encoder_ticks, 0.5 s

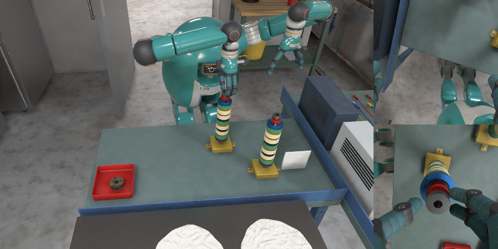R joints 124 55 -69 105 -65 100 -97, 411 -72 300, 0 0 -100, 100 -3 0, 33, tips 0 -26 146, 12 25 147, -12 25 147. L joints 127 83 -73 117 -59 101 -23, 380 216 323, 0 0 -100, 2 -100 0, 126, tips 0 75 145, 12 -74 146, -12 -74 146. Torso joints 436. Base. Camera 1254 -534 913, -73 26 -64, 34 94 -1
3455,2675,1266,3244,1306,3181,943,33,0,-26,146,12,25,147,-12,25,147,3493,2987,1216,3379,1382,3193,1788,126,0,75,145,12,-74,146,-12,-74,146,436,0,0,2048

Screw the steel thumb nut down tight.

3413,2662,1322,3246,1281,3218,524,20,0,-17,146,12,17,147,-12,20,147,3493,2987,1215,3379,1382,3193,1788,126,0,75,145,12,-74,147,-12,-74,147,437,0,0,2048
